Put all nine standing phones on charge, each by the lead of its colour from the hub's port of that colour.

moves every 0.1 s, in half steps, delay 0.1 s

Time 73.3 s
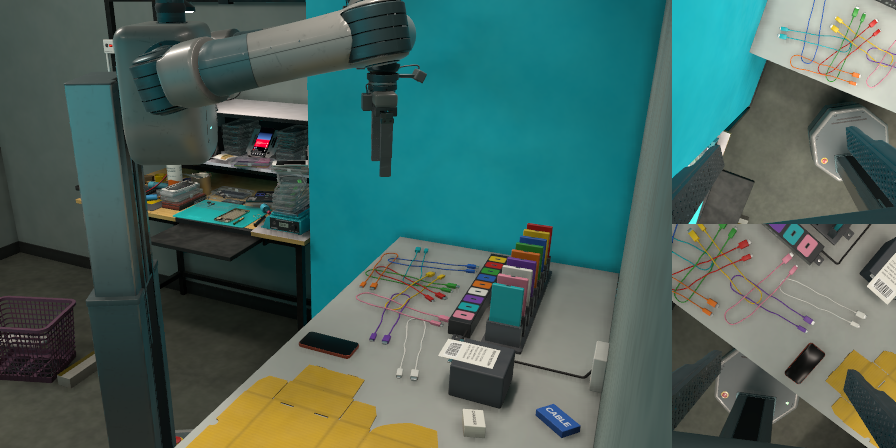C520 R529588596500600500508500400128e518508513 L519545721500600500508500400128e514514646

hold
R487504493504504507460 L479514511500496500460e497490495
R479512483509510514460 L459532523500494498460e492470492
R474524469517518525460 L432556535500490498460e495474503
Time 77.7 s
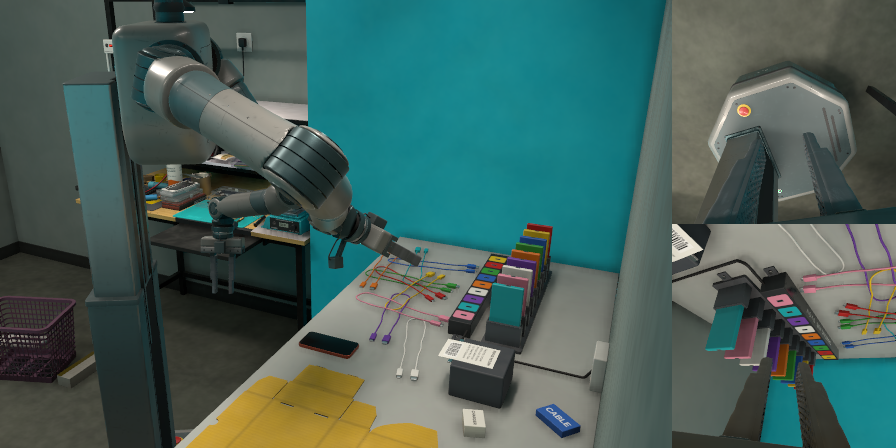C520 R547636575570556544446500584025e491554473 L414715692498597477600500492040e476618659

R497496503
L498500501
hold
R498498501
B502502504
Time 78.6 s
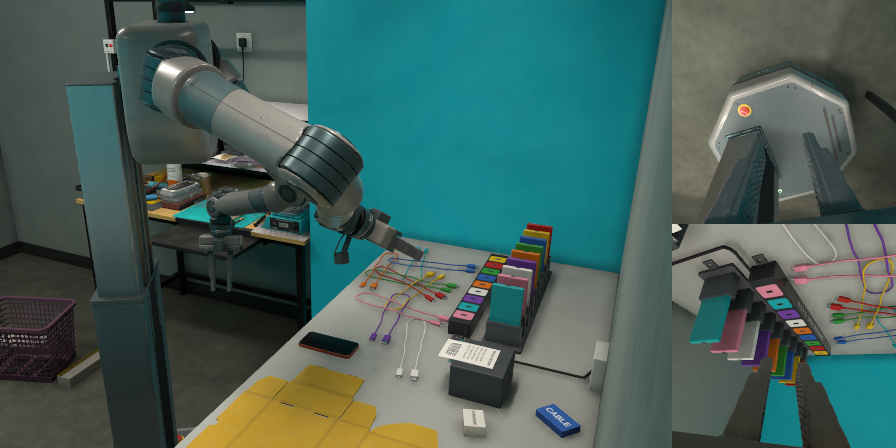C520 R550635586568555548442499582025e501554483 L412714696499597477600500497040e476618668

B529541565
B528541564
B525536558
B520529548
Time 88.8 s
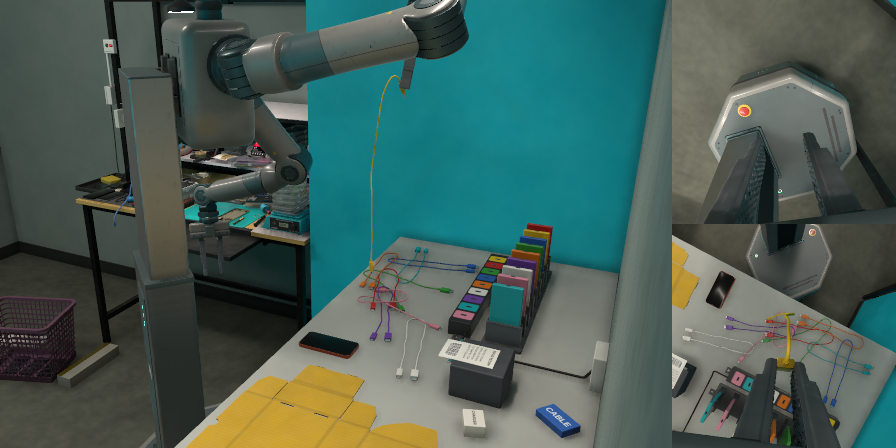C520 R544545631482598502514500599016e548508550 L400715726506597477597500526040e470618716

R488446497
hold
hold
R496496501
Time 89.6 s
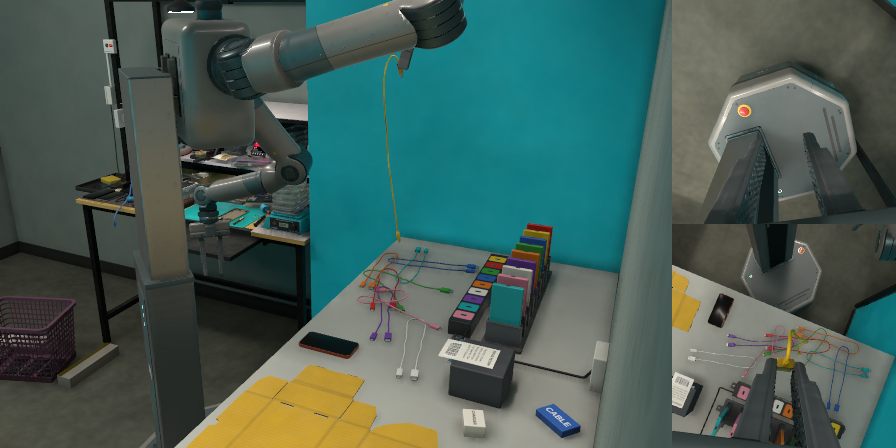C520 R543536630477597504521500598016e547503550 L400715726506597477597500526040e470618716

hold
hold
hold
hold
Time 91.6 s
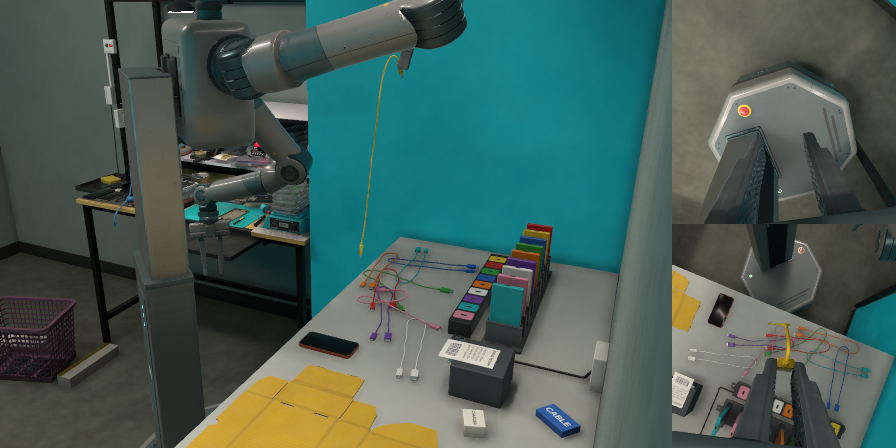C520 R543536630477597504521500598016e547503550 L400715726506597477597500526040e470618716

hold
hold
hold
R499500504500502500500
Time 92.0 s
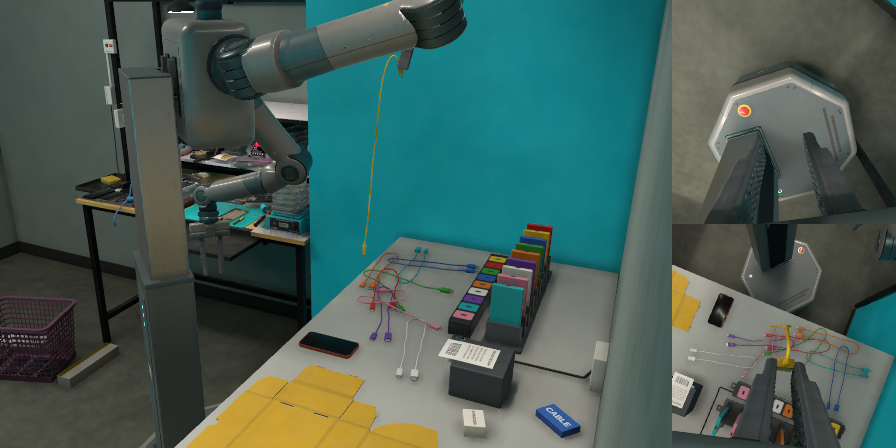C520 R543536630477597504521500598016e547503550 L400715726506597477597500526040e470618716

R515508516501512504500
R534518531504526509500
R562532552506544516500
R584546569511558521500
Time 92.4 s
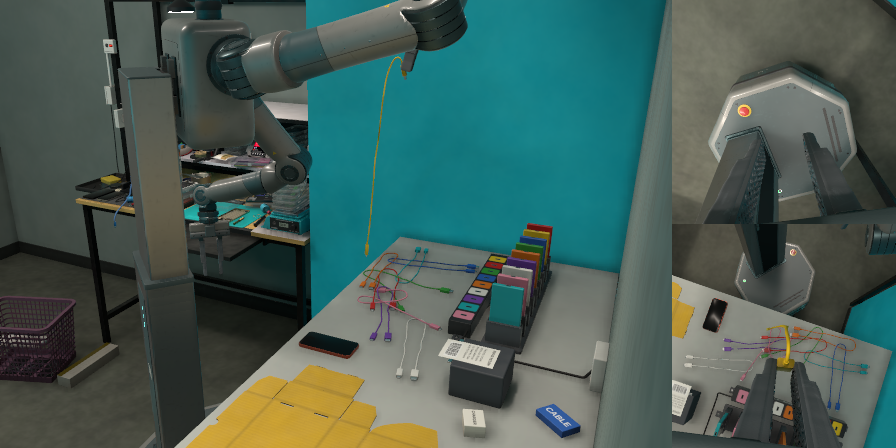C520 R547538633474596508529500596016e548504551 L400715726506597477597500526040e470618716

R603560584515570524500e521542524
R610572590517576525500e520550519
R608586590520580521500e516556510
R599602585521578517500e512564501
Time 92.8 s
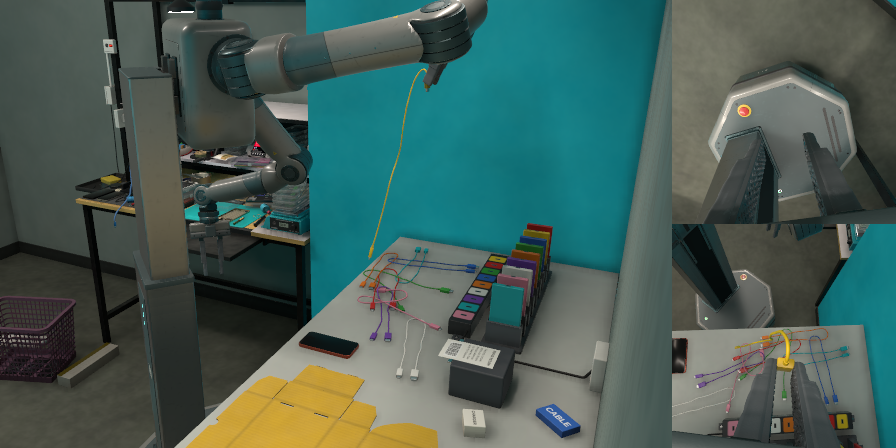C520 R564548647467590527564501577016e551511555 L400715726506597477597500526040e470618716

R583620575520574513500e507572489
R568634568517570508500e502574484
R551644564514564503500e500574484
R537650560510558500500e501568494
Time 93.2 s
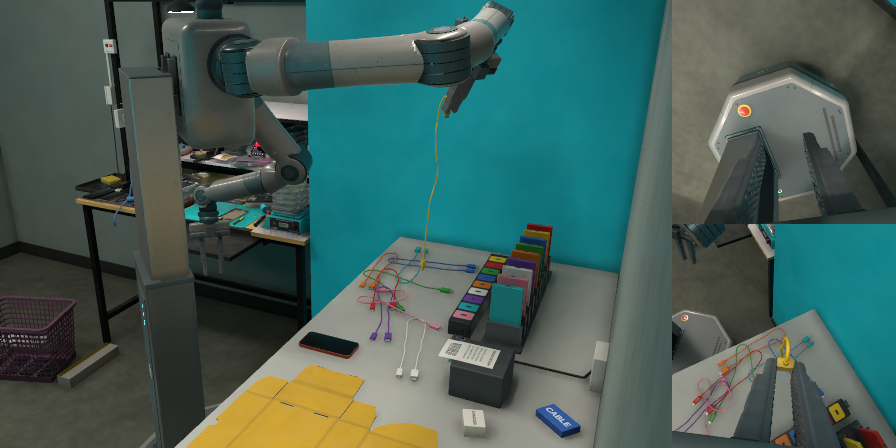C520 R578569660476584548590501544016e553522554 L400715726506597477597500526040e470617716

R525652559508554500500e504562501
R519654558506550499500e505560514
R515654557504548499500
R511654558502546499500
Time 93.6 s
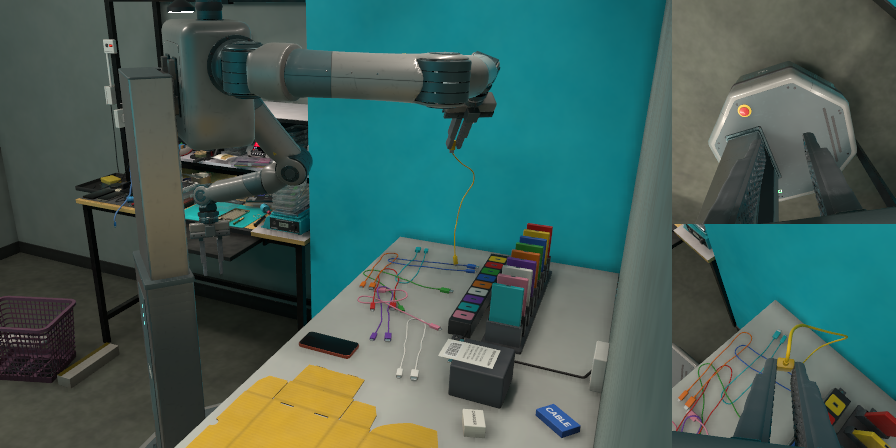C520 R584595670492582557599500514016e553533554 L400715726506597477597500526040e470618716

R509654558500544498500
R504654559500542498500e516566563
R507654557500542498500e514570571
R510654554499542498500
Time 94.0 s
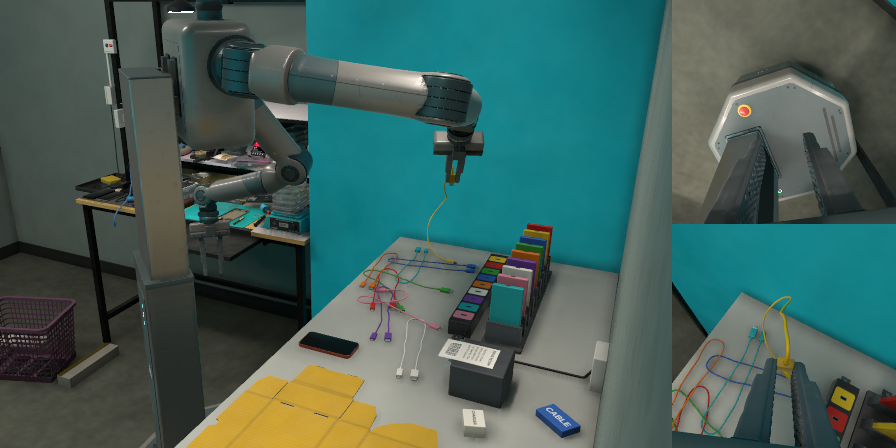C520 R586622679506582557599500488016e555543561 L400715726506597477597500526040e470618716

R515654549498540500500
R524654545498538500500
R542652533500534500500
R562644517500528498500e486590575
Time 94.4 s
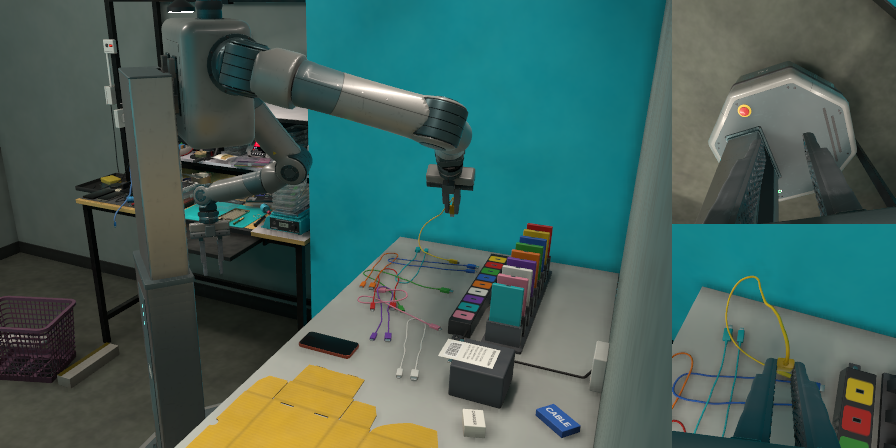C520 R590648687519583553594501466016e556558574 L400715726506597477597500526040e470618716

R589622490500520498500
R610594469
R625560452
R626534446
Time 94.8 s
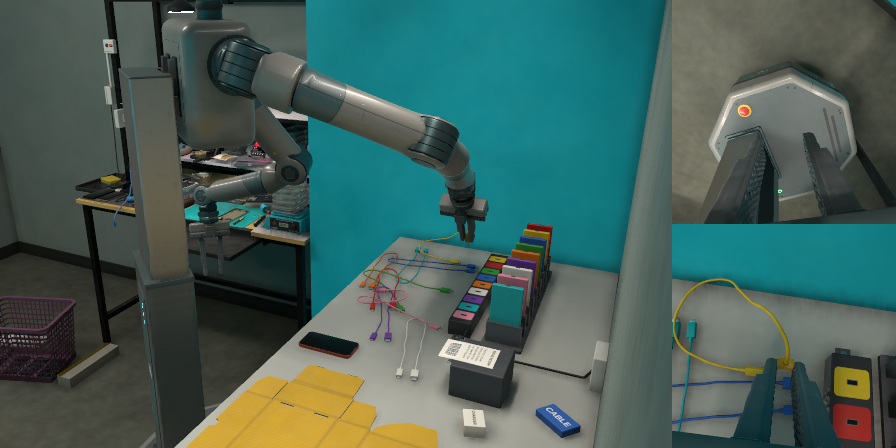C520 R605669685524583551590501456016e554570585 L400715726506597477597500526040e470618716

R604514453
R575506462
R542500477
hold
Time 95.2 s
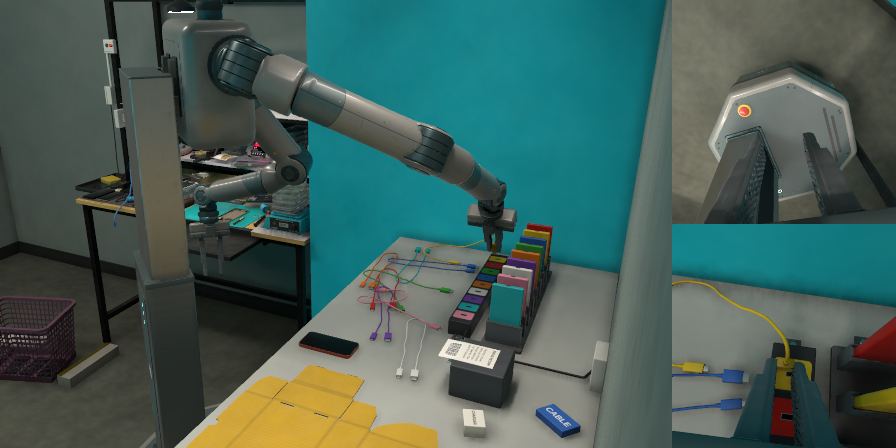C520 R622673678524583551590501456016e553576590 L400715726506597477597500526040e470618716

hold
hold
hold
hold
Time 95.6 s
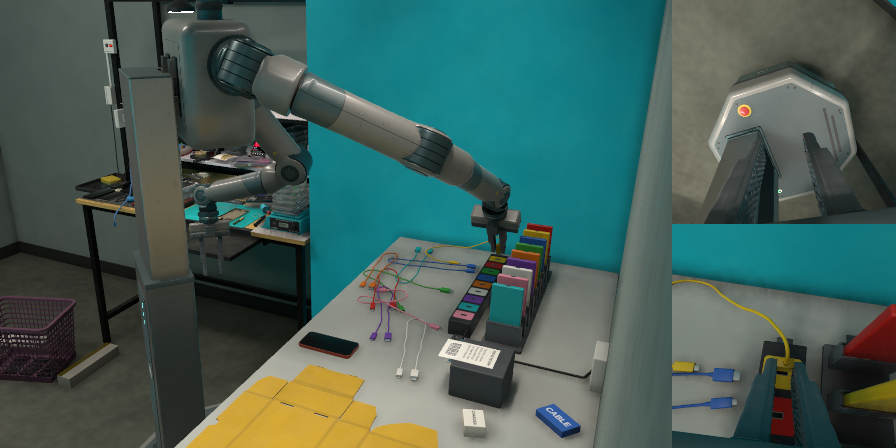C520 R624673677525583551590500456016e552576591 L400715726506597477597500526040e470618716

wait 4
R495500495489500504500
R492504490482500508500
R494506492482500508500
R495506495
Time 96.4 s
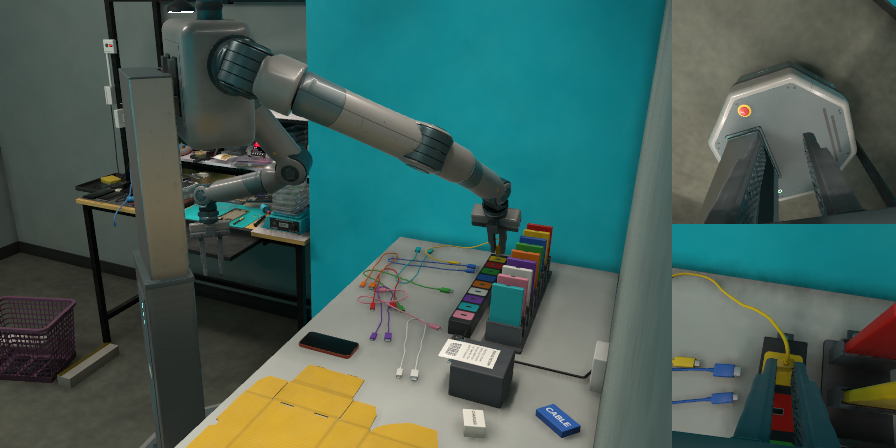C520 R623673676522586546590500456016e553575593 L400715726506597477597500526040e470618716

R496506499
R497504503
R499504504
R501504506
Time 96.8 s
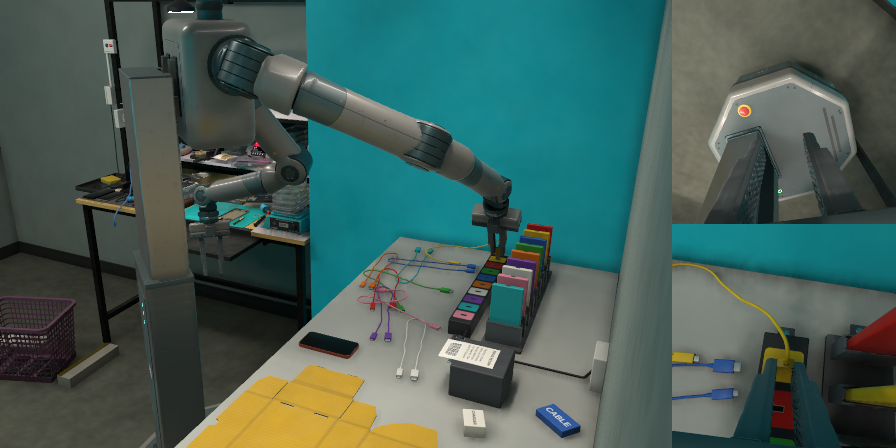C520 R623675676521588543590500456016e553575597 L400715726506597477597500526040e470618716

R499504506
hold
R496502501
hold
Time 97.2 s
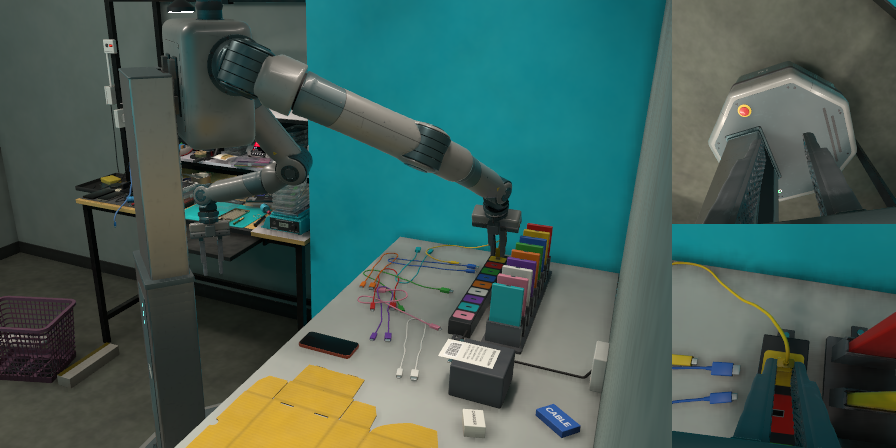C520 R624676677521588543590500456016e552576599 L400715726506597477597500526040e470618716

hold
R496500499
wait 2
R496502499
R498508500
R498514500
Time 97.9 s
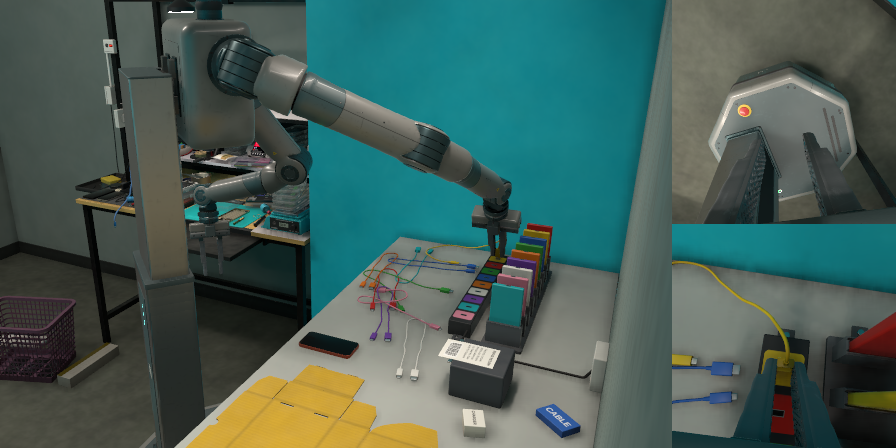C520 R624676677521588543590500456016e552577599 L400715726506597477597500526040e470618716

R496518499
R496520499
R496520499
R494520499
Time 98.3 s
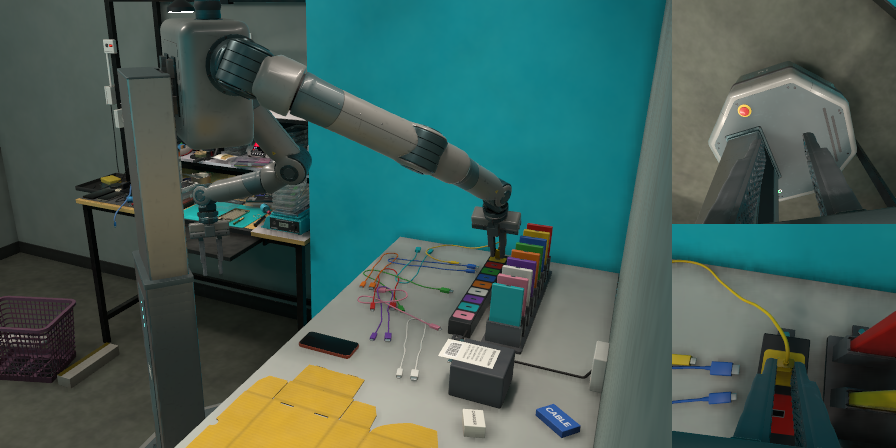C520 R624677677522587544590500456016e551578600 L400715726506597477597500526040e470618716

hold
hold
hold
hold
R494502499
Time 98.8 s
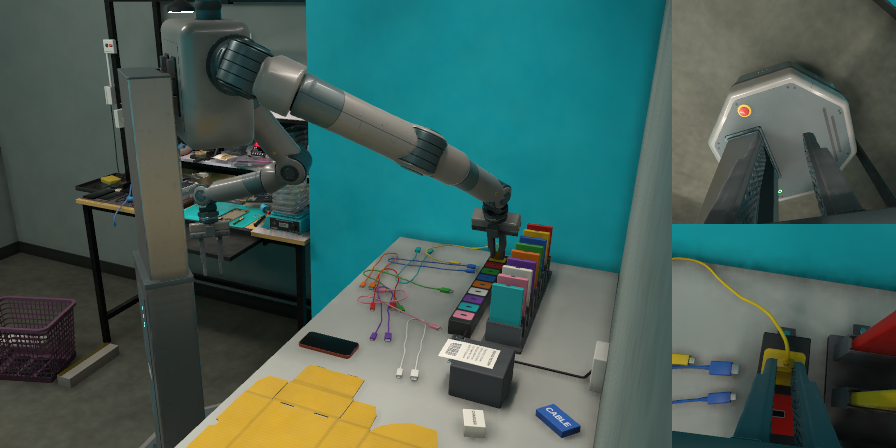C520 R624678677522587544590500456016e551579600 L400715726506597477597500526040e470618716

R494494499
hold
R494492499
hold
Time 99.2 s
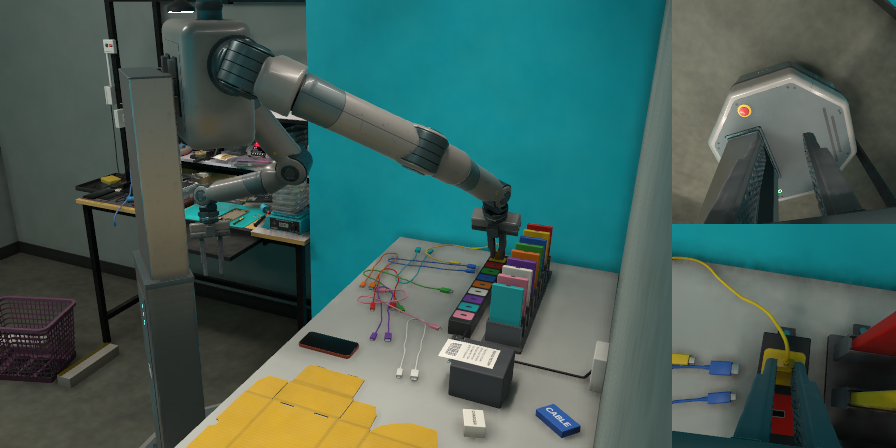C520 R624678677522588543590500456016e552578599 L400715726506597477597500526040e470618716

hold
hold
R494496499
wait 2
R494496499500500500500
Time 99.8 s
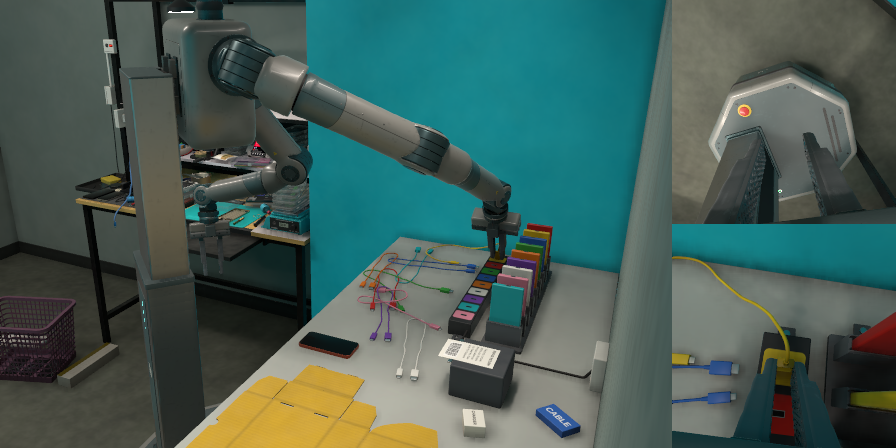C520 R624678677522588543590499456016e552578599 L400715726506597477597500526040e470618716

R494496499500500500510
R494496499500500500508
R496494499
hold
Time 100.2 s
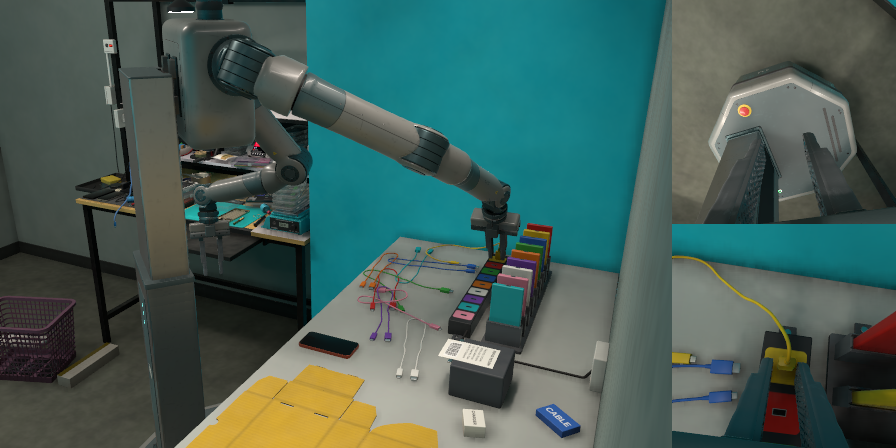C520 R623678677522588543590499456024e552578599 L400715726506597477597500526040e470618716

R497488497
R491466486500500502500
R482436471498496501500
R471402458495488503500
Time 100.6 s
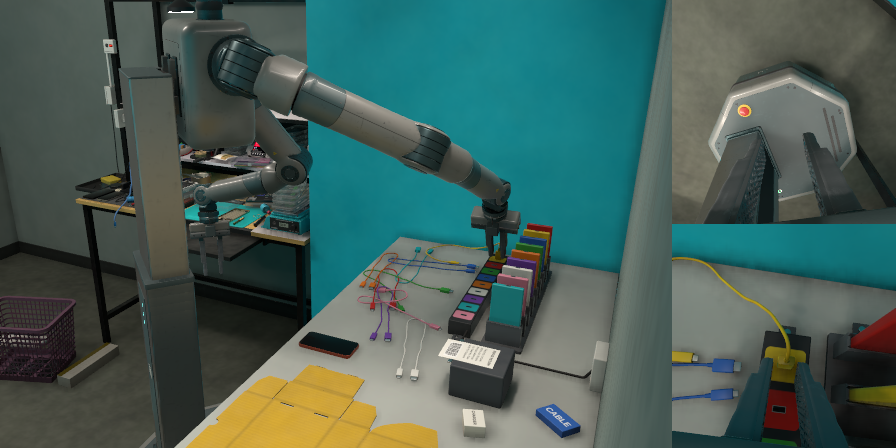C520 R623675676521588543590500456024e552577597 L400715726506597477597500526040e470618716

R457390457489472504500e524422426
R448396469480450507500e522424468
R442416486469430509500
R444438501463418508500
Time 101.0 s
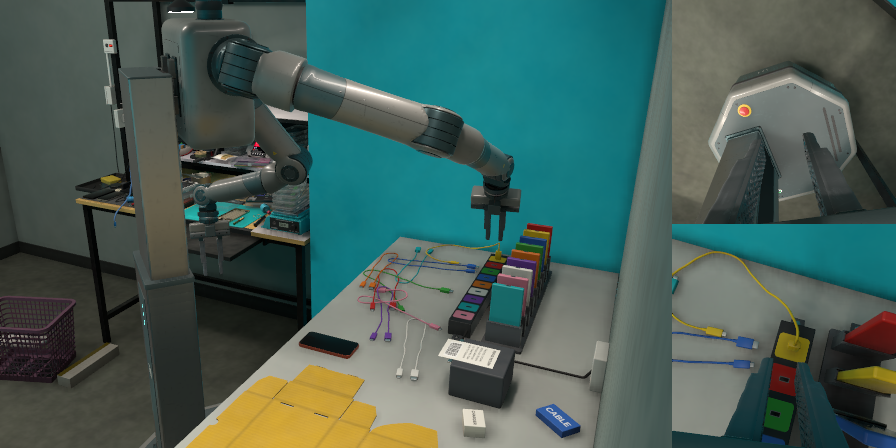C520 R617658669512591539596499473024e556564584 L400715726506597478597500526040e470618716

R447456508460414503500
R446470512457412498500
R443486507455414491500e508468588
R437504504452418484500e504472579
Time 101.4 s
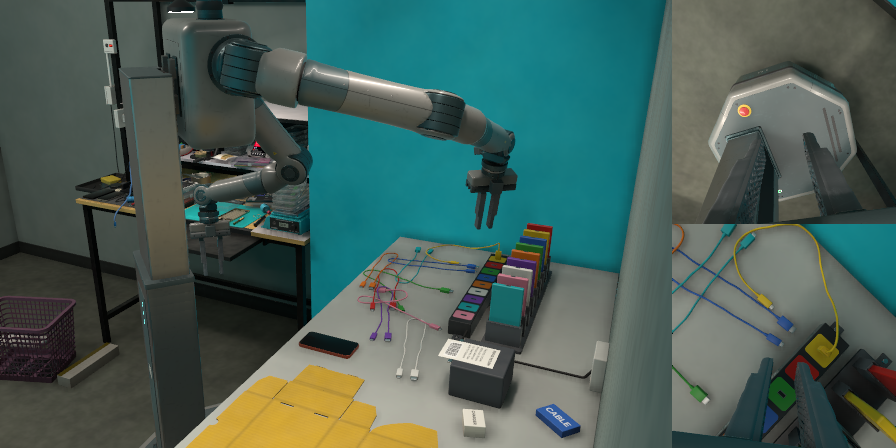C520 R608652670497598518597499522024e559557594 L400715726506597477597500526040e470618716

R432526502450424478500e500480578
R423550504448430469500e495494583
R420560518446436460500e486504603
R428552542446442450500e473514638
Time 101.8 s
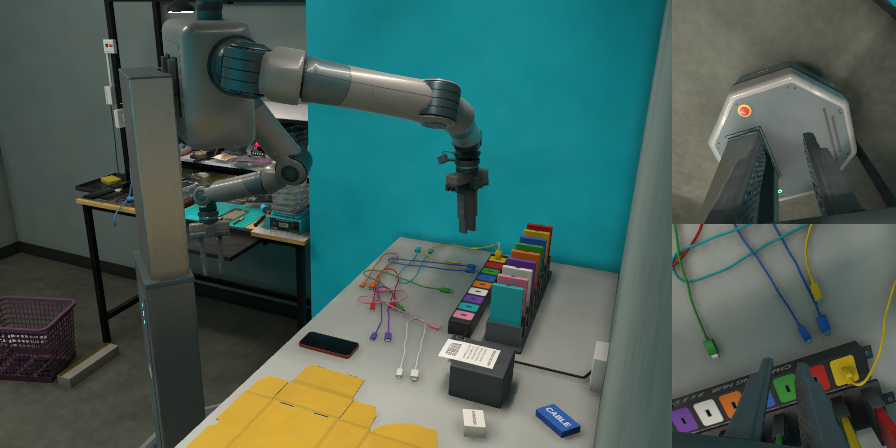C520 R596657671509599490578499563024e559553606 L400715726506597477597500526040e470618716

R441534574448446442500e453524670
R458514607449452436500e426542696
R469512620456458436500e404576685
R478540608467468447500e393616645
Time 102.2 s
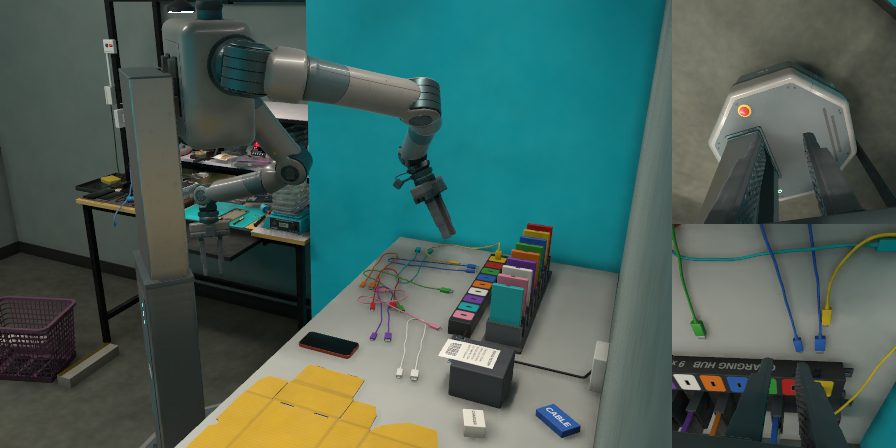C520 R587664684547583470554500584024e553556631 L400715726506597477597500526040e470618716

R482570574480480462500e395632596
R489580536491490479500e416618550
R496566509e442588519
R499542496
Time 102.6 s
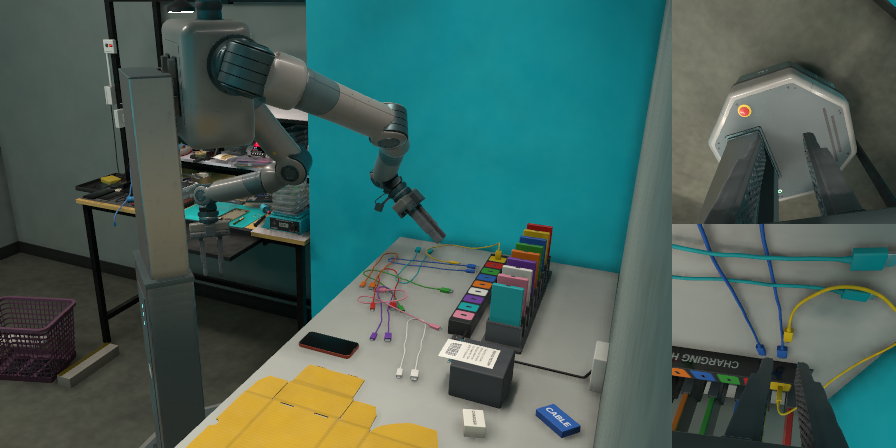C520 R585674697566567467544501590024e536574651 L400715727506597477597500526040e470618716

hold
R499506496
hold
hold
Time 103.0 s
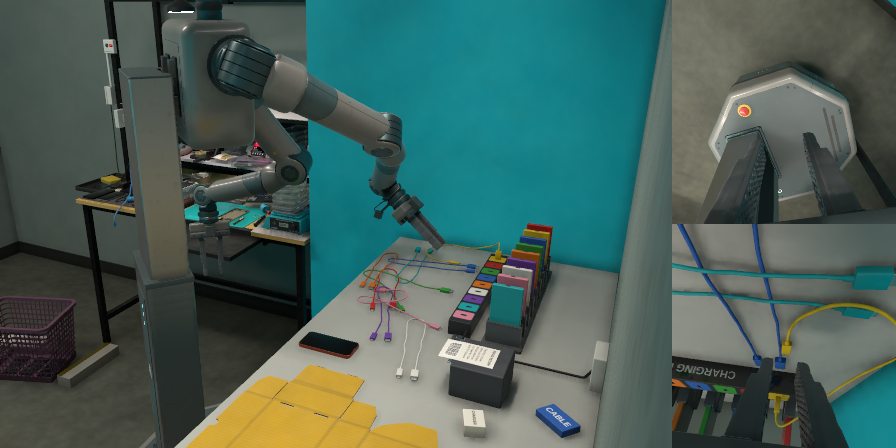C520 R585678696567567467544500590024e533581651 L400715727506597477597500526040e470618716

hold
hold
R501498496
R501500494
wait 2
R499498496
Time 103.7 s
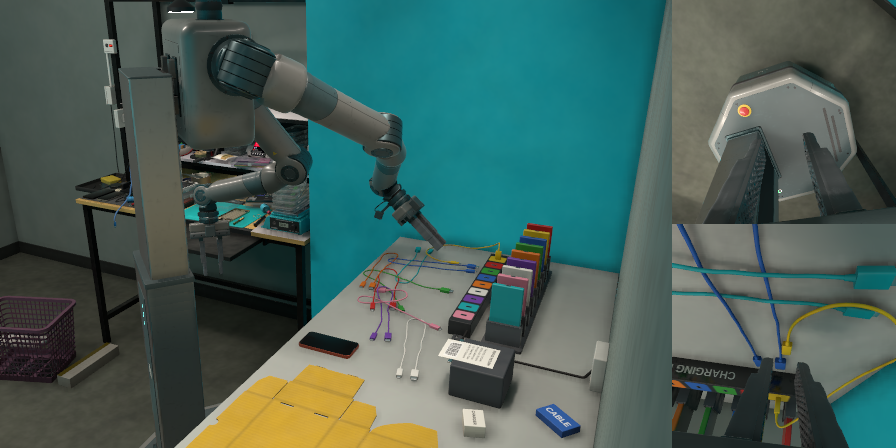C520 R585678696567567467544500590024e533581651 L400715727506597477597500526040e470618716

hold
hold
R494506509500496500500
R491518519500492500500
R488534524500490500500
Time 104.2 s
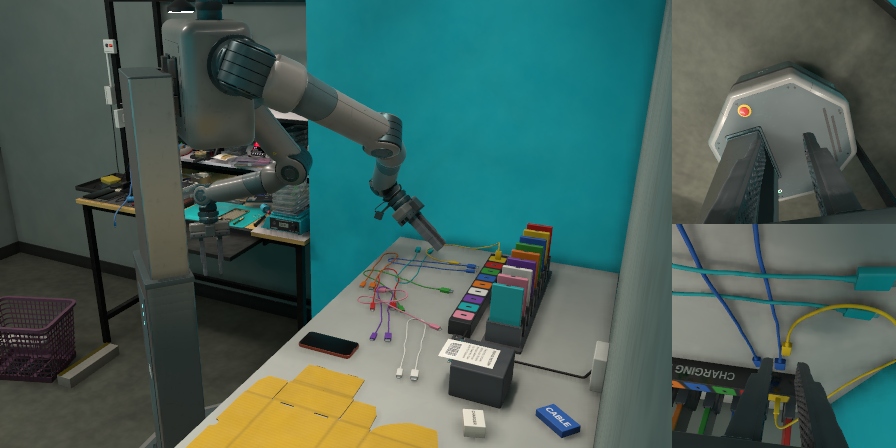C520 R585679697567567468543500590024e533581651 L400715727506597477597500526040e470618716

R491542520
R493540513e456542514
R495534505e461538507
R498522500e473526502
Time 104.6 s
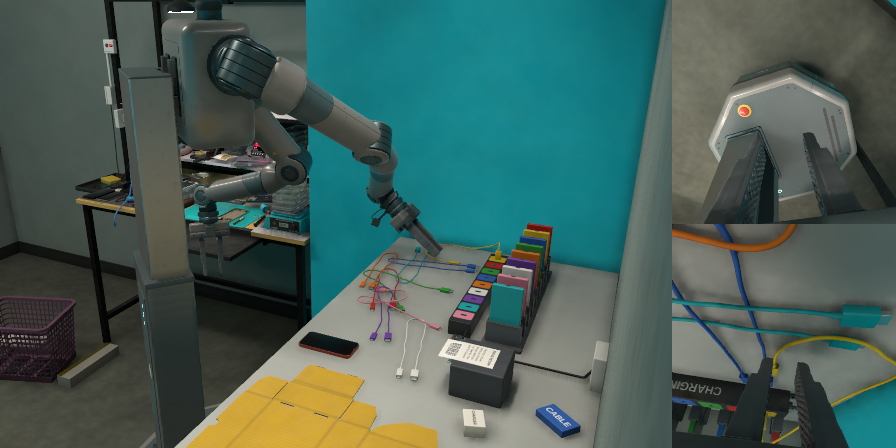C520 R584686700568567470540501592024e526587654 L400715727506597477597500526040e470618716

R499512496
R501504486
R504500476500498500500
R513498470
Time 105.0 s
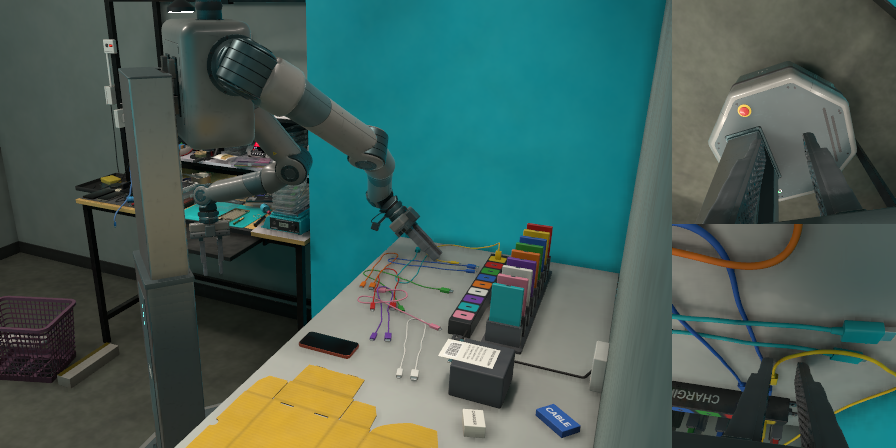C520 R584688699568567470540500592024e524590655 L400715727506597477597500526040e470618716

R520498470
R526498475500498500500
R530498478
R533498483500498500500
